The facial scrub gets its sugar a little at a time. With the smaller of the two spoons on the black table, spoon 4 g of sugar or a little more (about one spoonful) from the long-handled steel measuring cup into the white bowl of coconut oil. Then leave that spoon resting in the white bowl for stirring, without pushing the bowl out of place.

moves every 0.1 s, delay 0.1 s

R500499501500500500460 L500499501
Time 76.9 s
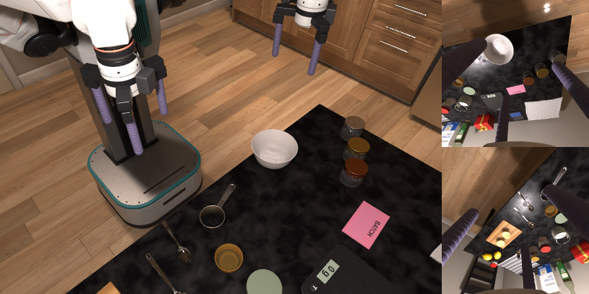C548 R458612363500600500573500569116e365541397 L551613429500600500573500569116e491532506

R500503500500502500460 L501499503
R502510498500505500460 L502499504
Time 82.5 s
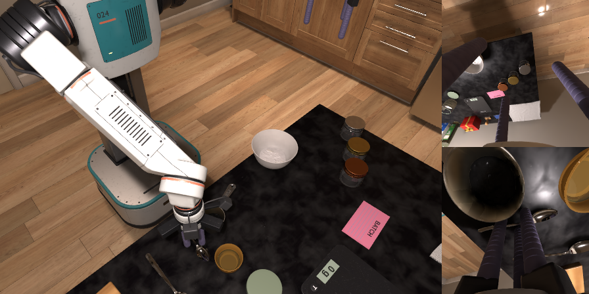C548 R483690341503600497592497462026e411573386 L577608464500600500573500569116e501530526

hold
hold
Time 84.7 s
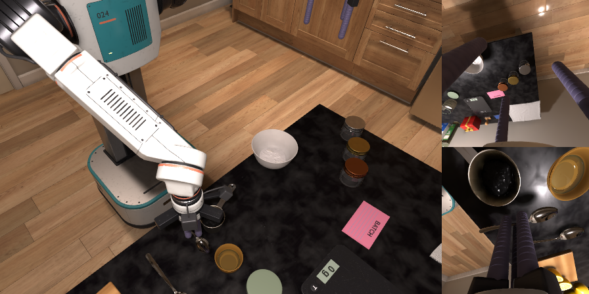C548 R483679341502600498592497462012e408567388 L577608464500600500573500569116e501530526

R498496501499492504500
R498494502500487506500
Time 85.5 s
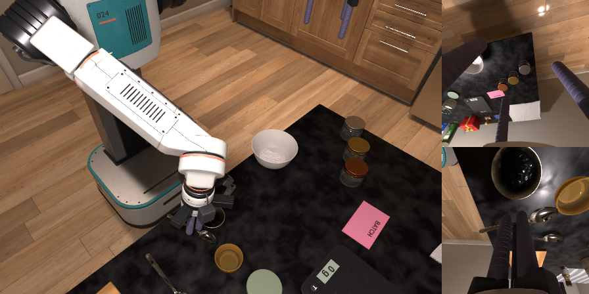C548 R483675342483598494598517504012e415570390 L577608464500600500573500569116e501530526

R500493502500484509500
R500493502501484509500
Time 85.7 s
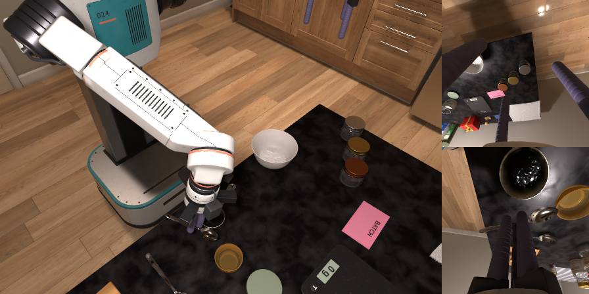C548 R483673342477597491596524516012e418571392 L577608464500600500573500569116e501530526

R500493503501484509500
R500492503501484509500
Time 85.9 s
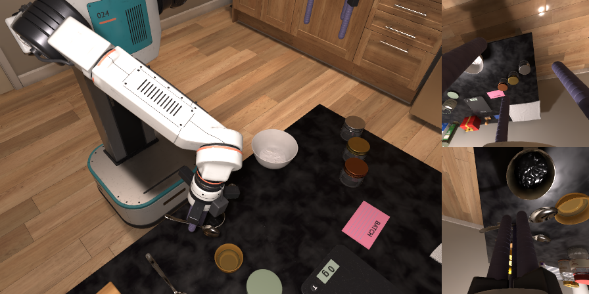C548 R484672343470595488589532531012e421573393 L577608464500600500573500569116e501530526

R500492503501484509500
R501493503500484509500e512510505
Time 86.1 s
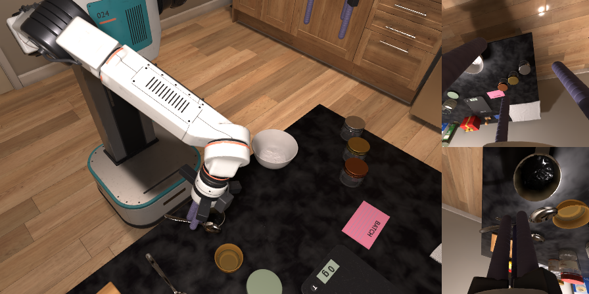C548 R484670343467593486584536540012e423574395 L577608464500600500573500569116e501530526

R501493502500484509500e512510505
R501493501499485509500e513509506
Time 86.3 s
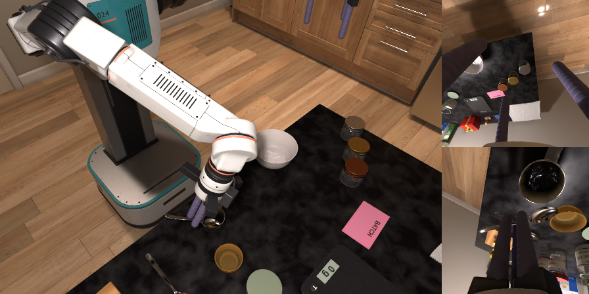C548 R484669344462591481576542550012e425575396 L577608464500600500573500569116e501530526

R501493502498485509500
R501494502498484510500
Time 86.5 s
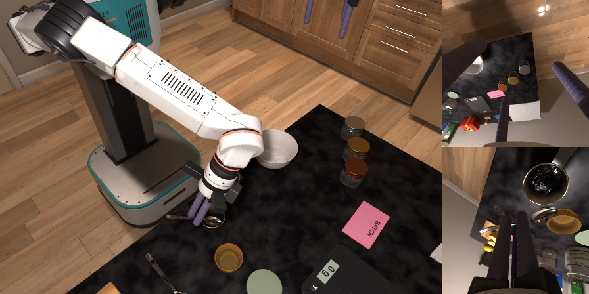C548 R485668344459588475566548558012e427575398 L577608464500600500573500569116e501530526

R501493502497484510500
R501494501496485509500
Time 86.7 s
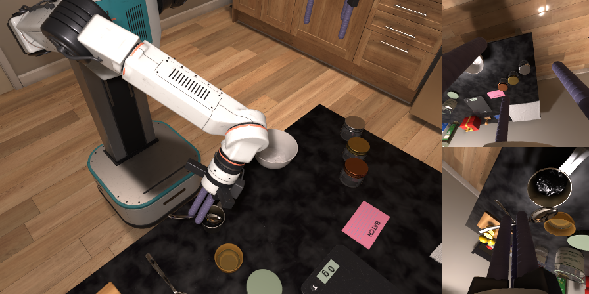C548 R486666344455583466552555566012e429575400 L577608464500600500573500569116e501530526

R501493500496485509500
R501494500496485509500
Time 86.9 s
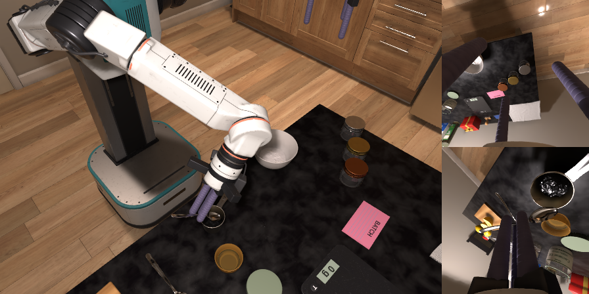C548 R486665344454578458539560569012e431574402 L577608464500600500573500569116e501530526

R502494501495485509500
R502495501494485509500e506501507
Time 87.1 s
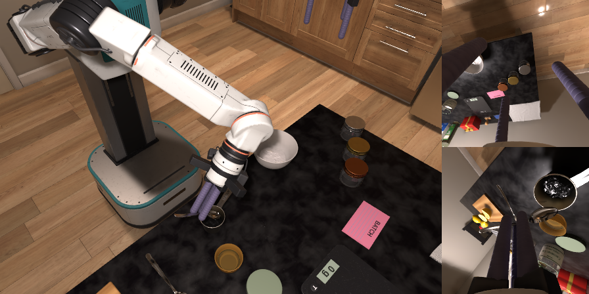C548 R487664344454574452530564570012e432573404 L577608464500600500573500569116e501530526

R502494500494485509500
R502494500494485509500
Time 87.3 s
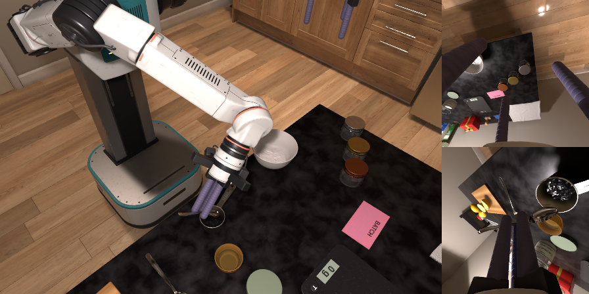C548 R488663344455569443517569570012e433572406 L577608464500600500573500569116e501531526

R502494500494485508500
R502496500493485507500
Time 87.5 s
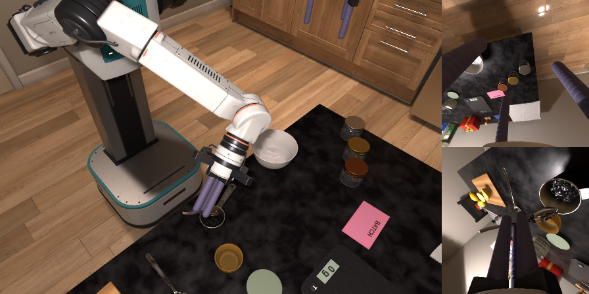C548 R488662344458563435504573568012e434570408 L577608464500600500573500569116e501531526

R502495499492485507500
R502496499492485507500e503498505
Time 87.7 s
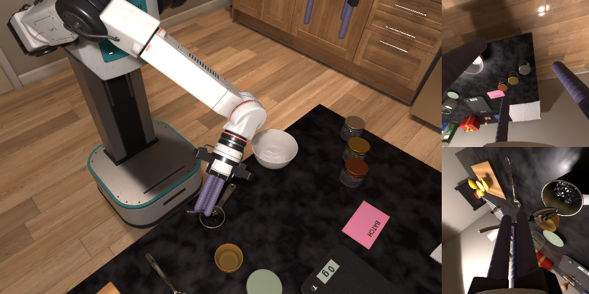C548 R489661344462556427492577563012e434568410 L577608464500600500573500569116e501531526

R503496500491485506500e502498504
R503496500491485506500
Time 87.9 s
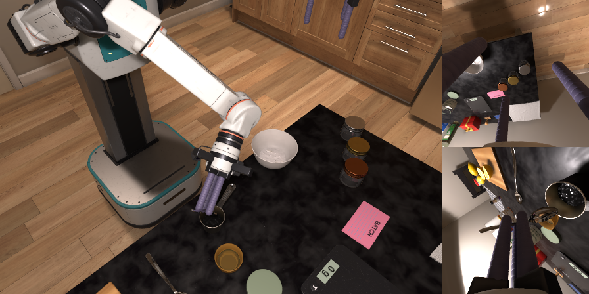C548 R490661344469549419481581556012e434567411 L577608464500600500573500569116e501531526

R503497499491486506500
R502497499491487505500
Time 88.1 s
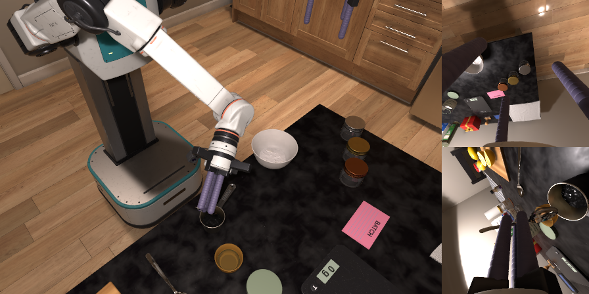C548 R491660344478540411470584546012e435566413 L577608464500600500573500569116e501531526

R502497500492487504500
R501497500494491502500
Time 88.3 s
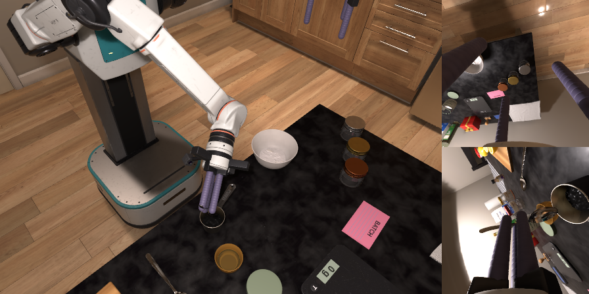C548 R492660344484536408464585539012e435565415 L577608464500600500573500569116e501531526

hold
hold
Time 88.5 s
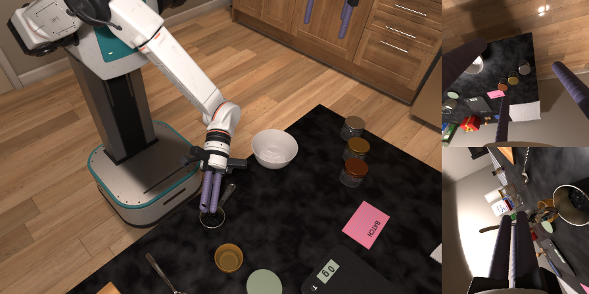C548 R492659344486533407463586536012e436564416 L577608464500600500573500569116e501531526

hold
R499500501
R499501501
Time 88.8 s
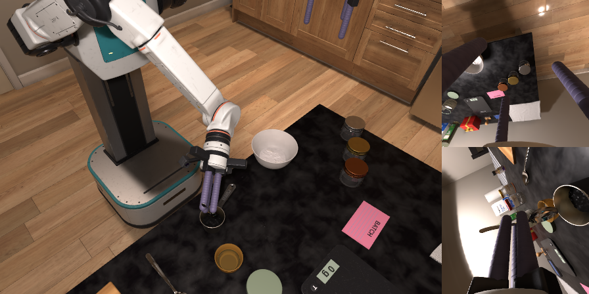C548 R492659344486534407463586536012e436564416 L577608464500600500573500569116e501531526

R498507500499500501500
R498514500e508515496
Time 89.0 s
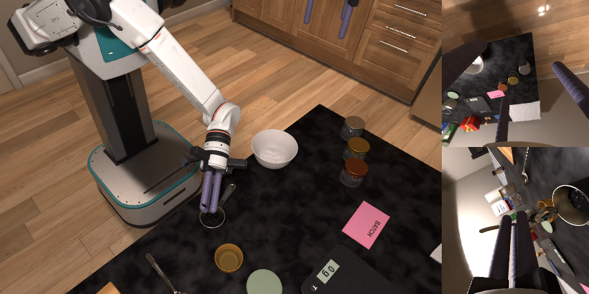C548 R492661344486533407462586536012e437566416 L577608464500600500573500569116e501531526

R498518501498500501500e508519495
R497518500498500501500e506520492
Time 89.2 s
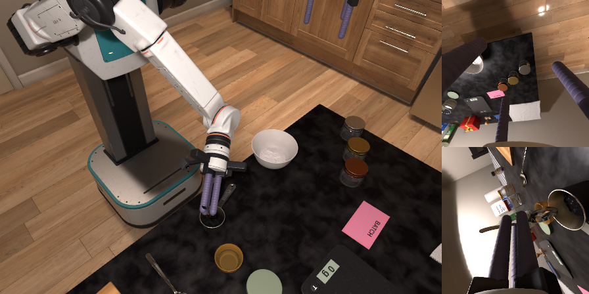C548 R492664344486532406462586535012e438569416 L577608464500600500573500569116e501530526

R498515501e503518489
R498510500499500500500e500514489
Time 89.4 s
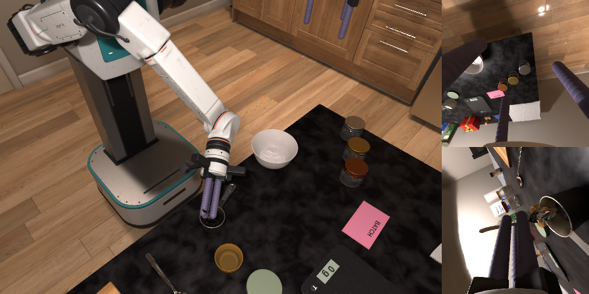C548 R492668344486531406461586534012e439572413 L577608464500600500573500569116e501530526

R498509500e501512493
R499508501502500499500
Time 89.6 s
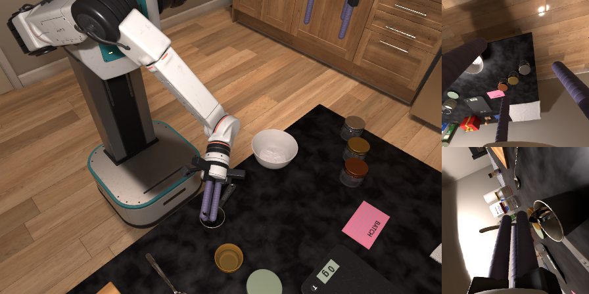C548 R491671344486530406461586534012e439575412 L577608464500600500573500569116e501530526

R499505501505500498500
R499503501508500497500
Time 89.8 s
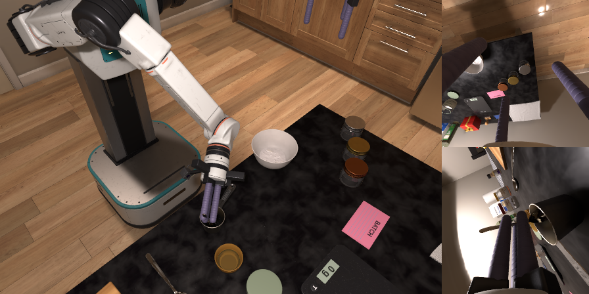C548 R492672344486534407462585537012e438574411 L577608464500600500573500569116e501530526

R499502501510500497500
R499502502510499497500
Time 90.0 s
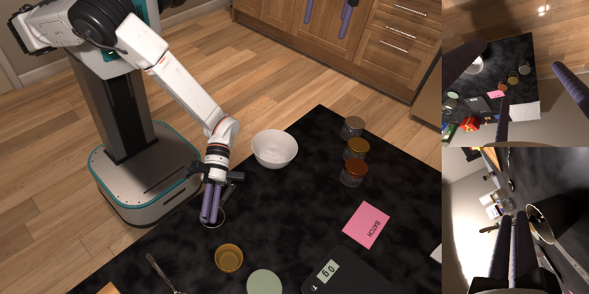C548 R492673344486539409464584541012e435573408 L577608464500600500573500569116e501530526

R499502501510500496500e488493490
R500502501511500496500
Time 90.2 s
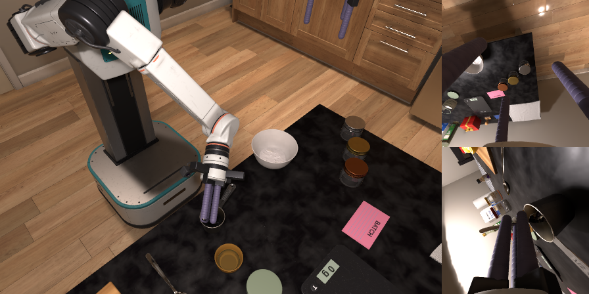C548 R492674345488546412465581547012e433570406 L577608464500600500573500569116e501530526

R500502502510500497500
R499502502508500498512
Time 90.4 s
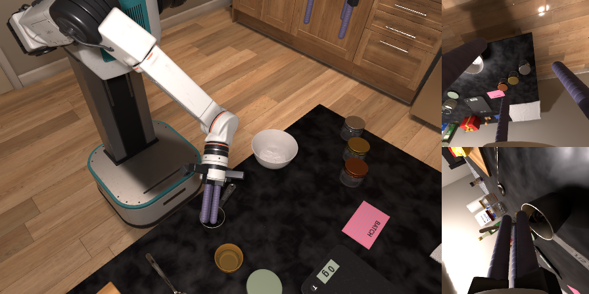C548 R492674345489553416468578554012e430569404 L577608464500600500573500569116e501530526

R498501501505500499500
hold
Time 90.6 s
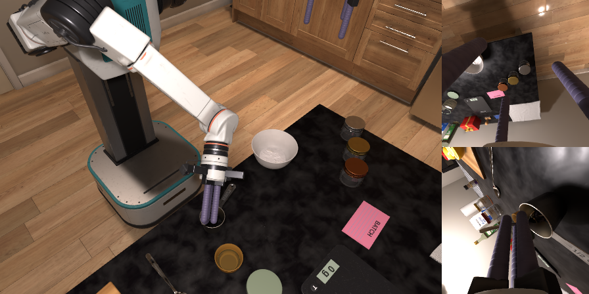C548 R492675345490558419468575558012e428569402 L577608464500600500573500569116e501530526

R499499500
hold
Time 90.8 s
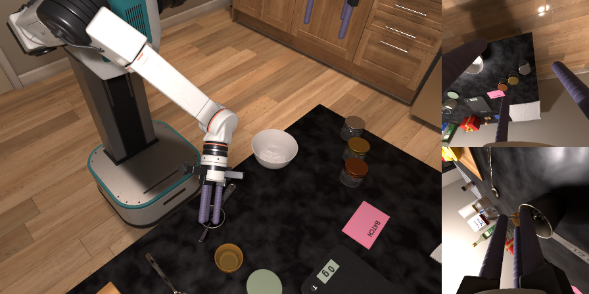C548 R492675345490559420468575559024e428569402 L577608464500600500573500569116e501530526

hold
hold
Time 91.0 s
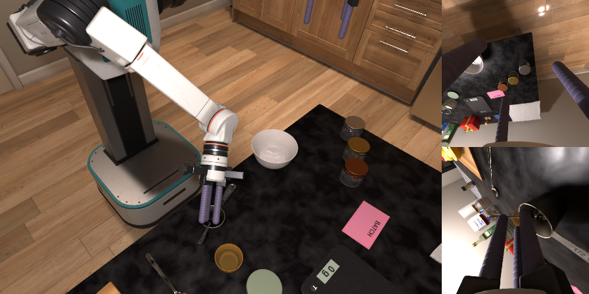C548 R492675345490559420468575559024e428569402 L577608464500600500573500569116e501530526

hold
hold
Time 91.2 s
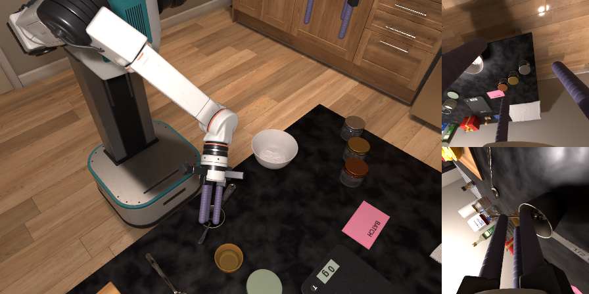C548 R492675345490559420468575559024e428569402 L577608464500600500573500569116e501530526

R498500500
hold
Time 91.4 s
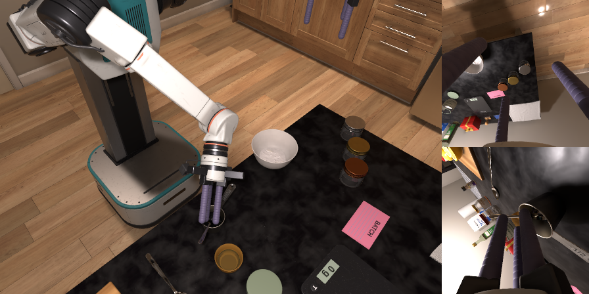C548 R492675345490559420468575559024e428569402 L577608464500600500573500569116e501530526

hold
hold
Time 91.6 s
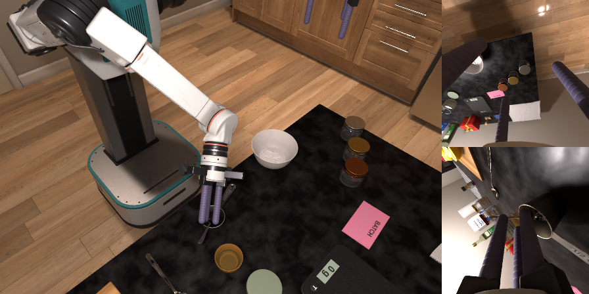C548 R492675345490559420468575559024e428569402 L577608464500600500573500569116e501530526

hold
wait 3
R499498500501500499506
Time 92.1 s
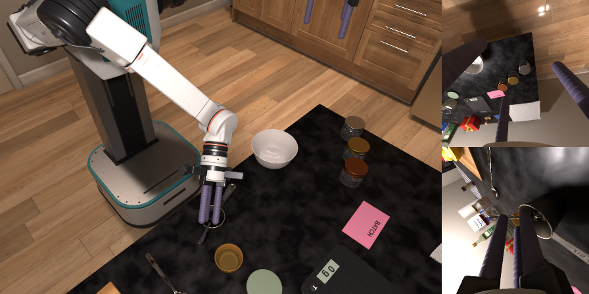C548 R492675345490559420468575559024e428569402 L577608464500600500573500569116e501530526

R499494503504501499500
R499490505508502500500
